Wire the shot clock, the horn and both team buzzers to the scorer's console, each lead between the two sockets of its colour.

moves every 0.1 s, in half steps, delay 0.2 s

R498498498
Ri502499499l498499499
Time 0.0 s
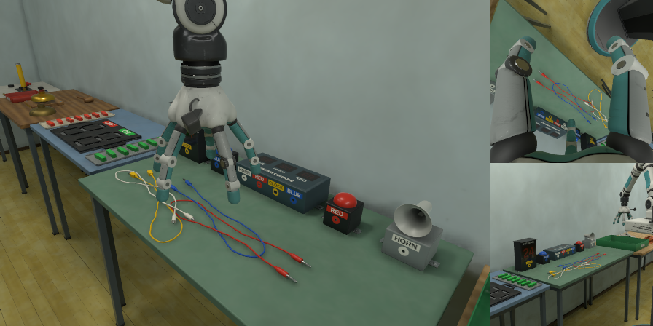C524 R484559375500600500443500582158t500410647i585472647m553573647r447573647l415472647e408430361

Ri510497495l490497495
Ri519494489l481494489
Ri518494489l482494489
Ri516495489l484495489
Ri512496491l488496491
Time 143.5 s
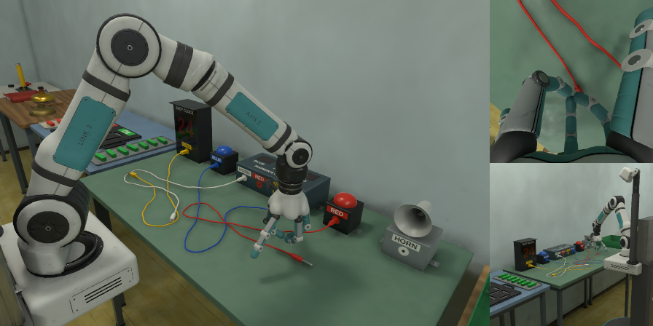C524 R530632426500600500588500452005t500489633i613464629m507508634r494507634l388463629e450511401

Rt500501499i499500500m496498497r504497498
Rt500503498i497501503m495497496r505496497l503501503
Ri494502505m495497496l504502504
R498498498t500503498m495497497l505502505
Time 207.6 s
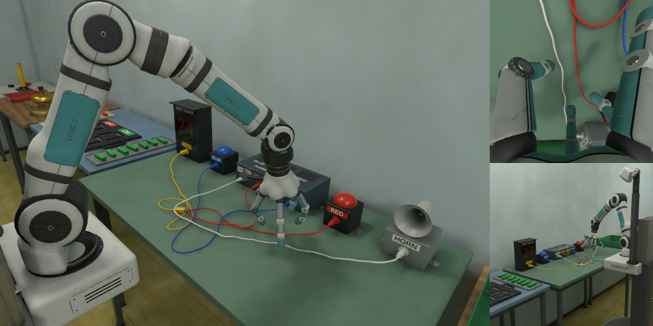C524 R526623440513599511597485517075t500447647i613463629m524533647r475535647l387464629e440506400

R445500543501522506500t500511499m496495499r507491499
R447498543499522504500t500511499m496495499r504495499
R447498543499522504500t500511500r503496500
R447498543501522504500t500511500
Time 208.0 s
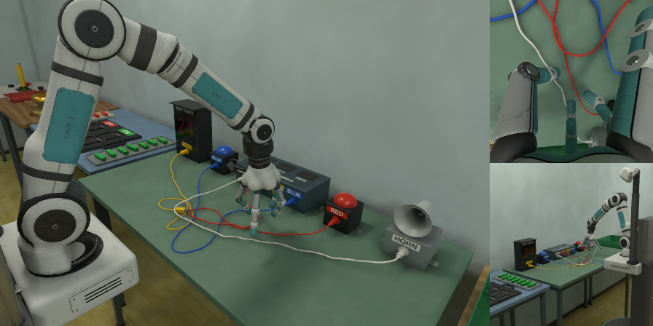C524 R513623451512599508599488499048t500462646i613463629m517523647r483523647l387464629e433504403

R447500543501522504500t500503499i499500501m497496499r504495499
R447500543501522506500t500515492i497501503m491487493r510487492l502501502
R447498543499522506500t500502501i500501500m500500501r500501500l500500499
R447498543499522504500t500505499i500501500m498498499r502498499l501500500
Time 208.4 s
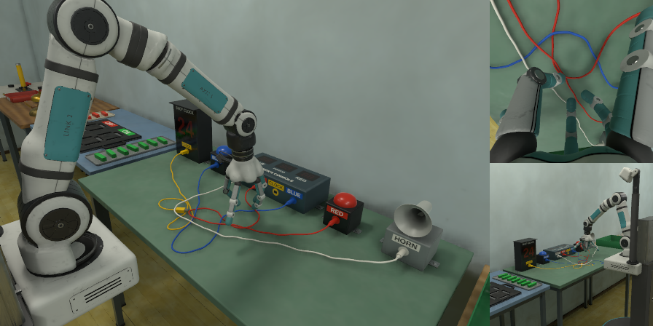C524 R502623460510599506598491482031t500473644i612463630m513518645r487517645l388464630e429503405

R447498543501522504500t500512494i498501502m494492495r505492495l502500502
R447498543501522504500t500498502i503499497m503504502r497504502l498499499
R447498543501522504500
R447500543501522504500i503498496
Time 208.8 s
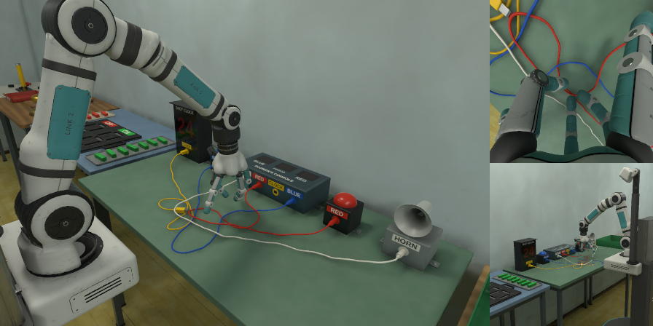C524 R490623470508600503594494466015t500483641i610465632m509512642r491512642l389464630e426503407

R447500541499522504500i503499497
R447498543499522506500t500499500i503499497
R447498543501522506500
R447498541501522504500
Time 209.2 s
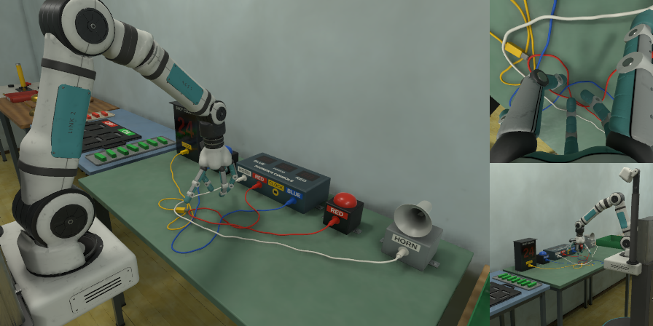C524 R479623480505600501587496451035t500474647i611464631m515520647r485520647l387463629e425504411

R449498543501522504500
R449498543501522504500
R450502539501522504500
R456502534501518504500
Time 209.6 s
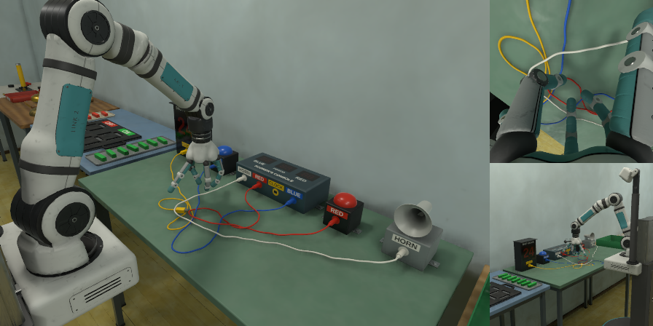C524 R467623489503600500578498437035t500474647i612464630m515521647r485521647l387463629e423505415

R469506524501514504500
R483512512500508502500
R493514505
R498510500
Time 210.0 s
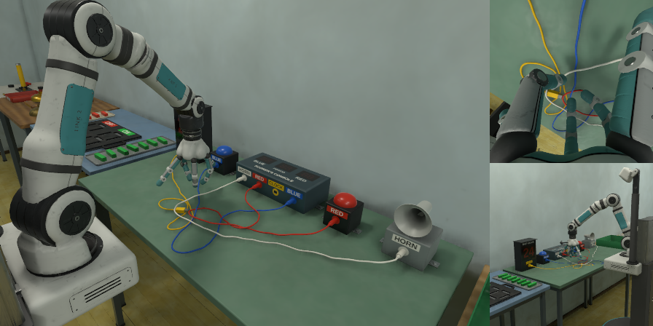C524 R460625495501600500571499429035t500474647i612464630m515521647r485521647l387463629e423506419

hold
hold
hold
hold
hold
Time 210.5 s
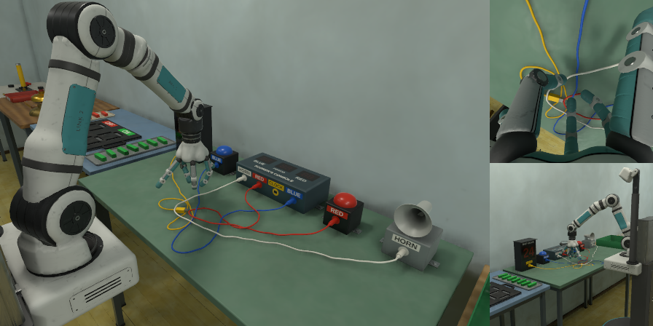C524 R460627495501600500571499429035t500474647i612464630m515521647r485521647l387463629e423506420

R501500496
hold
R501500496
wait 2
R498508496
R496522497
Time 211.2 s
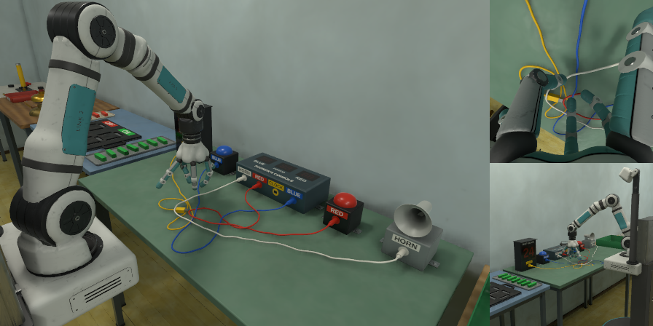C524 R460627495501600500571499429035t500474647i612464630m515521647r485521647l387463629e423506420

R494538497500500502500
R492546497
R494540497
R496530497t500502500i501499499m499498500r501498500
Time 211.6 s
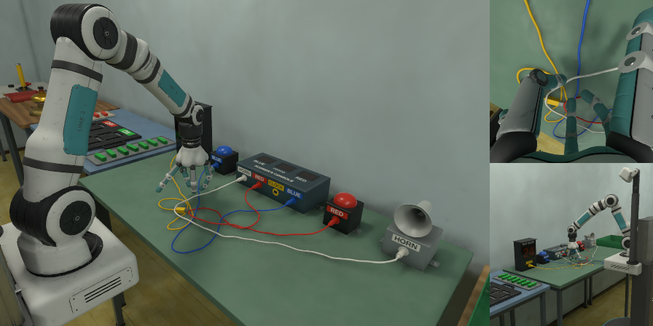C524 R459633495500600500571500429035t500474647i612464630m515521647r485521647l387463629e424508423

R499518496t500505500m497496500r503496500
R500512498
R500504498t500505500i501500499m497496500r503496500
Rt500505500m497495500r503496500
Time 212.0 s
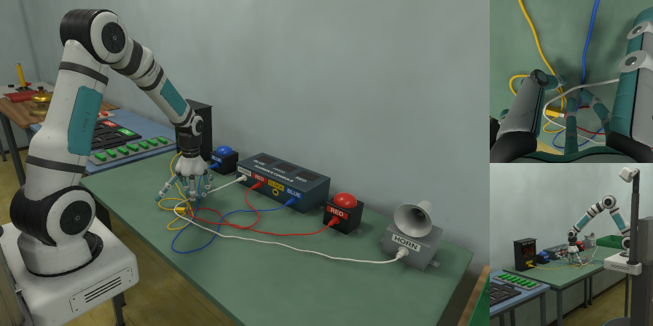C524 R458639495500600500571500429030t500477647i612463630m513518647r487518647l387463629e426509426

Rt500505500m497495500r503496500
Rt500505500m497495500r503495500
R500494498t500505500m496495500r503495500
R500488498t500505500m496495500r504495500
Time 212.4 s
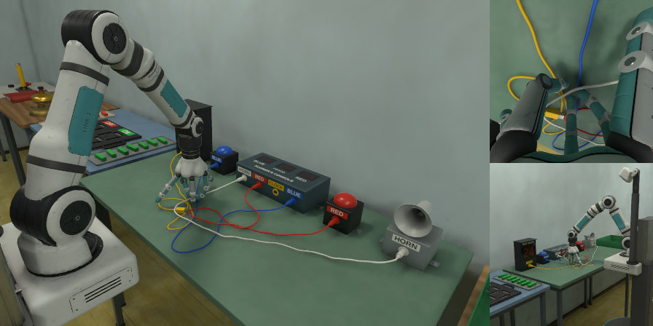C524 R458640495500600500571500429020t500482647i611464631m510514647r489515647l387463629e426509426

R502480498t500505500m496495499r504495499
R502472498t500505500m496494499r504495499
R502464498t500505500m495494502r504494501
R504458498t500505500m495494501r505495502
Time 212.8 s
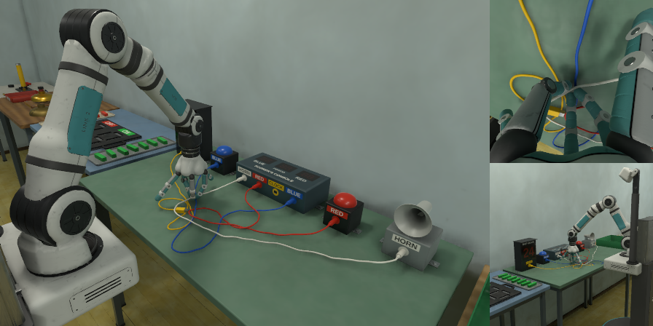C524 R458637495500600500571500429006t500489647i611464631m507509647r493509647l387463629e425508424

R504458498t500505500m494493498r506494500
R504462498m495496498r505496499
R504468498t500504497i501500499m494495497r507494496l502501502
R502478498t500504497i499500500m495497498r506496497l503501503
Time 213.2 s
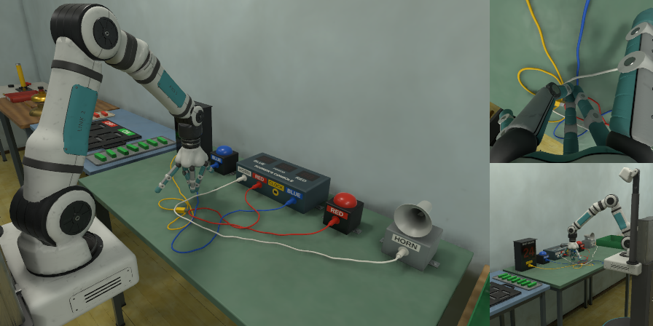C524 R459629495500600500571500429000t500493648i611464631m506504650r493505651l387463629e423506420

hold
R500496498t500506498i499500500m494496497r507495497l503501502
Rt500505498i501500500r506495497l502501502
Ri501500499l502501502
